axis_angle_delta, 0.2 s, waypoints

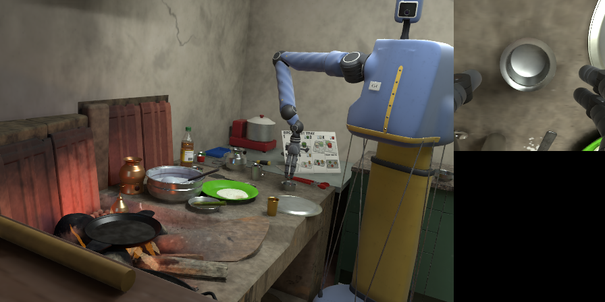R 187 -481 112, 0 0 -100, 83 55 0, 115, tips 0 -70 177, 15 69 178, -15 68 178. Base. Camera 1909 1068 748, -61 -76 -23, -79 60 8

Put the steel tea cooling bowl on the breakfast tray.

position: 0.0 -0.2 -3.6; rotation: -0.56 -0.79 -0.26 0.1; gripper: 11.6; thumb: 0.0 0.0 0.0; index: 0.0 0.0 0.0; middle: 0.0 0.1 0.0
base: 0.0 0.0 0.0
